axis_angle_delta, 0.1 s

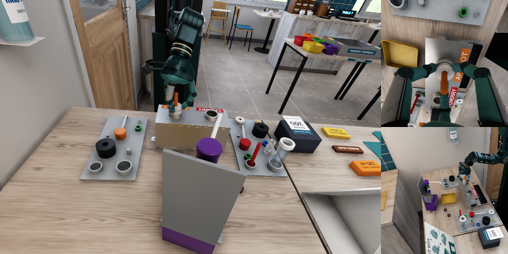R 360 -29 160, 0 0 -100, -88 47 0, 36, tips 0 -26 152, 23 13 152, -22 13 152. Base. Camera 899 -80 505, -77 15 -62, 12 99 10

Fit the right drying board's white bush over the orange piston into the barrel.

position: 0.1 0.0 0.1; gripper: 3.7; thumb: 0.0 0.0 0.0; index: 0.1 0.1 0.0; middle: -0.1 0.1 0.0
base: 0.0 0.0 0.0
